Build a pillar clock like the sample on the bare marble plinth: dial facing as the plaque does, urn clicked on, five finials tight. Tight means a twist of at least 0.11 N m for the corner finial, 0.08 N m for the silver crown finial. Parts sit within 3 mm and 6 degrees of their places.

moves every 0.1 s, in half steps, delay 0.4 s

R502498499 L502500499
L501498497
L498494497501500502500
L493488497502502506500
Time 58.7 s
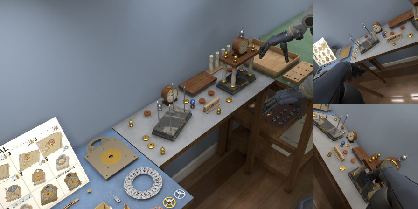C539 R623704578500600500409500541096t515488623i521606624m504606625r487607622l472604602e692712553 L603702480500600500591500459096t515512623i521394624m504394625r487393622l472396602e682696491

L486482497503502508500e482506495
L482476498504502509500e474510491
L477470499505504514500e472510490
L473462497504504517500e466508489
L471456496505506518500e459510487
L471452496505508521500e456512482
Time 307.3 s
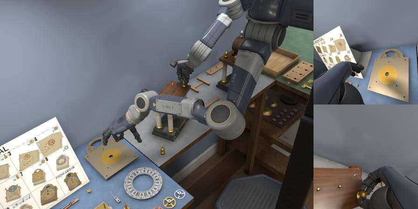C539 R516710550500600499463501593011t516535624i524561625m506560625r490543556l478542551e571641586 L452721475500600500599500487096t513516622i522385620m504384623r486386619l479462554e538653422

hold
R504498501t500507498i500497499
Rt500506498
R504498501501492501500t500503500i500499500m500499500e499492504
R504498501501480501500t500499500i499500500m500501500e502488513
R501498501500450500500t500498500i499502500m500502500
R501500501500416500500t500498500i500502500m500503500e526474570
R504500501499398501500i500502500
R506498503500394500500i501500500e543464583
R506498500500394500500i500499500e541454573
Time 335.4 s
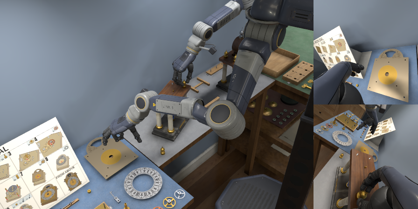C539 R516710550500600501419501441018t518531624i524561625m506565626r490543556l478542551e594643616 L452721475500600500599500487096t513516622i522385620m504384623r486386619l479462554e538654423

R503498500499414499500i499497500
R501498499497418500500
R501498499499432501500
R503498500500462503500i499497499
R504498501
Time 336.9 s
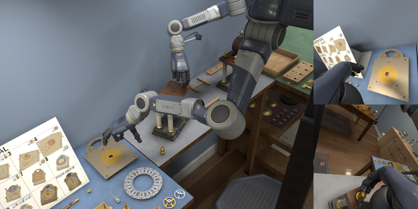C539 R516710550500600500514500401017t515529624i524560625m507561625r490540563l479539557e579644600 L452721475500600500599500487096t513516622i522385620m504384623r486386619l479462554e538653423

R504500501500552500500t501515496i499492498m499495497r500500497l500500498
R504498504500554500500t502521493i498489496m499492495l501500497e535502535
R504498501500550500500t502518494i499491497r500500497
R504498501499546501500t503515495m500491496r500500497l501501497
R503496500499530501500t505516494m500490495r500500497
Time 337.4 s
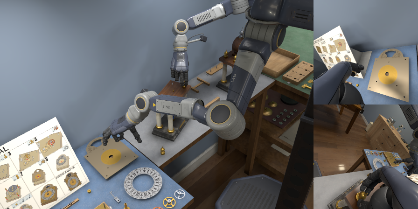C539 R516710550500600500487500401013t515530624i523560625m506558626r490540566l479539560e584644606 L452721475500600500599500487096t513516622i522385620m504384623r486386619l479462554e538654422

R503496500500512500500r500500497l500500498
Rt507516495i498492497r500500497l500500498
Rl500500498
hold
Rt508517494r500501498l500501498
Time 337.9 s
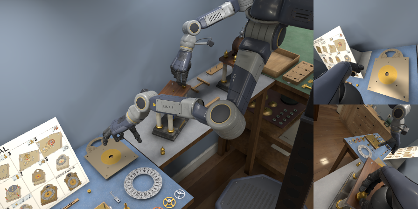C539 R516710550500600500451500413010t512533623i524558625m507559625r490540561l479540555e592645613 L452721475500600500599500487096t513516622i522385620m504384623r486386619l479462554e538653423

R504496501
R504494501
Rr499501499l500501499
hold
Rt509516494i497491496r500502499
hold
R506494500500506500500
R506494500500522500500e503486511
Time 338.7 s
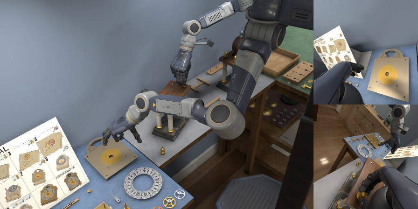C539 R516710550500600500451500413010t513534623i524558625m507559625r490541556l478541551e592645613 L452721475500600500599500487096t513516622i522385620m504384623r486386619l479462554e538653423

R506494500500538500500
R504494501500544500500t511517494r499501500
R504494501500542500500
R503496503501538501500t507516495i498492497m499487494e499480507
R502496504501532501500t500513496
R502496507501518501500t495508497i499493497m498486493
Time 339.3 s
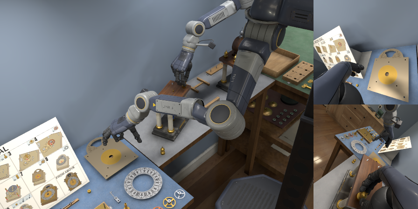C539 R516710550501600500435500424010t514533623i523558625m507560625r490543556l478542551e593642615 L452721475500600500599500487096t513516622i522385620m504384623r486386619l479462554e538654422

Rt494507498m498486493
R503498508500502500500t493507498
Ri499495498
R502500510501498501500t496506498i499497499m500490495
R500500508501486501500t500502499i500500501m500497499
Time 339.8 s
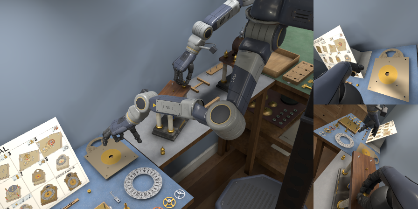C539 R516709549500600500418500443003t523539622i523555624m506560625r490543556l478542551e593639617 L452721475500600500599500487096t513516622i522385620m504384623r486386619l479462554e538653423

R500500508501472501500t500499500i500502500m500501500
R500500508503456500500t500497500i500503500m500503500
R500500508503444500500t499496500i500503500m500503500
R500502506500436500500
R499502504500422500500e466518460
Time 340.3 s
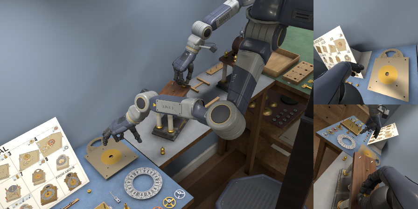C539 R516709549500600499422500438003t524539622i523554624m505560626r490543556l478542551e593639617 L452721475500600500599500487096t513516622i522385620m504384623r486386619l479462554e538653423

R500502500500412500500i500499499
R500500500499416501500t499500500
R503500500499432501500e450488446
R506500500499462501500i499497499
R504500501500486500500t497501500
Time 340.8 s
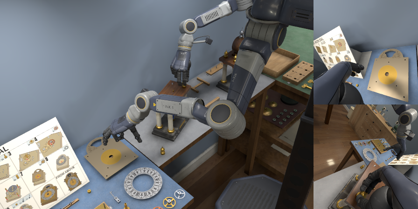C539 R516709550500600501471501404012t523535622i523560624m505563626r490543556l478542551e589643611 L452721475500600500599500487096t513516622i522385620m504384623r486386619l479462554e538654423

Ri499496499
hold
Rt491494502i500504501m501494499r500497510l501498509
R501500499500502500500t492494502i501505501
R501502499500506500500
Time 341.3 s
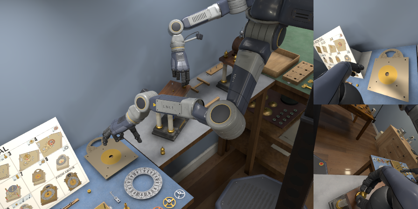C539 R516709550500600500511500401012t523534622i523560624m505563626r490543556l478542551e580642601 L452721475500600500599500487096t513516622i522385620m504384623r486386619l479462554e538653423

R504502498500512500500t499504499i500500501m500499499
R507500501499520501500t500511497i499496499m500497498r500500498l500500498
R507498501499536501500t501515496i499494498m500495497r500500497
R506498500500548500500t501508498i500497499m500497499l501500497
R506496500500552500500t502507498m499496498r500500497l501501497e531498537
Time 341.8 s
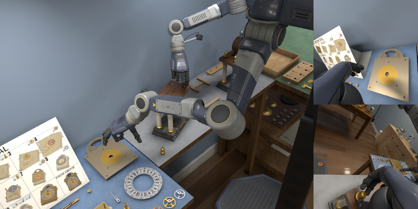C539 R515710550500600500508500400017t515529624i524564625m506558625r490540566l479539560e580642601 L452721475500600500599500487096t513516622i522385620m504384623r486386619l479462554e538653423

R504496498500552500500t504509498i500498500m499495498r500500497
R506498497500550500500t504512497i499497499m499493497l500500498
R506498497499540501500t505513496i499495499m500493497r500501497l500500498
R506498497497522500500t505515495i499494498l500500498
Rt506516494i499493498m500493497r500501497l500501498
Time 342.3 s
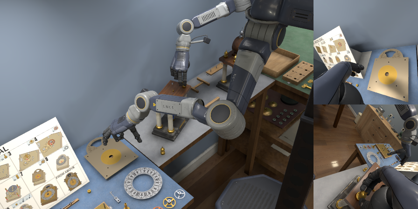C539 R516710550500600500469500405012t513533623i524561624m506559625r490540562l479540556e587644610 L452721475500600500599500487096t513516622i522385620m504384623r486386619l479462554e538654422

R507498495500500500500l500501498
Rt507518494i499492497m499491496r500501498
R507498495500504500500l500501498e496490502
R508498497500520500500r500501499
R510498495500536500500m500493497r500501499
